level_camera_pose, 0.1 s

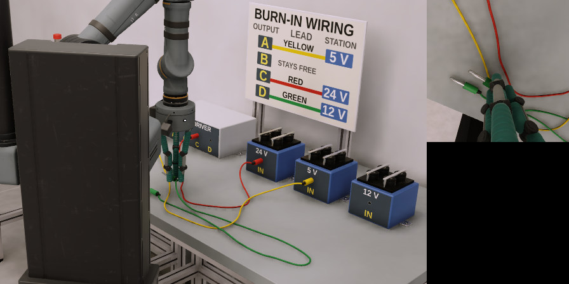R -82 662 1531, 1 100 0, 86 0 50, 18. Base. Camera 714, 1 35 94, 100 -3 0
R479665633501600500586500550018 B500500500

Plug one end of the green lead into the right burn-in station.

R491664627500600500593500536000
